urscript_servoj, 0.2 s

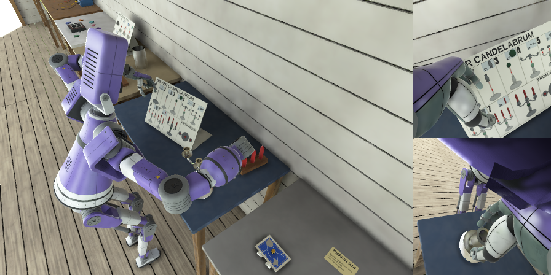R joints 142 79 -115 91 129 -110 -115, 347 -401 200, 0 1 -100, -67 74 0, 42, tips 15 18 124, 23 76 125, 6 75 125, -10 40 66. L joints 64 108 -29 139 91 -49 57, 381 264 252, 4 -34 -94, -100 -9 -1, 37, tips 15 -11 124, 15 -82 125, 6 -44 74, -10 -40 66. Torso joints 448. Base. Camera -16 -898 1035, 40 59 -70, 82 -57 -1
servoj([2.4791, 1.3846, -2.0103, 1.5860, 2.2431, -1.9197, -2.0031]) # right
rq_move(143) # right
set_thumb([0.015, 0.018, 0.124]) # right
set_index([0.023, 0.076, 0.125]) # right
set_middle([0.006, 0.075, 0.125]) # right
set_ring([-0.010, 0.040, 0.066]) # right
servoj([1.1254, 1.8810, -0.5086, 2.4325, 1.5847, -0.8565, 1.0014]) # left
rq_move(157) # left
set_thumb([0.015, -0.011, 0.124]) # left
set_index([0.015, -0.082, 0.125]) # left
set_middle([0.006, -0.044, 0.074]) # left
set_ring([-0.010, -0.040, 0.066]) # left
set_torso([0.448])
set_base([0.000, 0.000, 0.0000])

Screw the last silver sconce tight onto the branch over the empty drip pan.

servoj([2.5800, 1.2611, -2.1834, 1.6164, 2.1632, -2.0125, -2.3803]) # right
rq_move(141) # right
set_index([0.023, 0.075, 0.125]) # right
set_ring([-0.010, 0.041, 0.065]) # right
servoj([1.1233, 1.8791, -0.5164, 2.4323, 1.5793, -0.8526, 1.0016]) # left
set_ring([-0.010, -0.041, 0.065]) # left
set_torso([0.449])
set_base([0.000, 0.000, 0.0001])
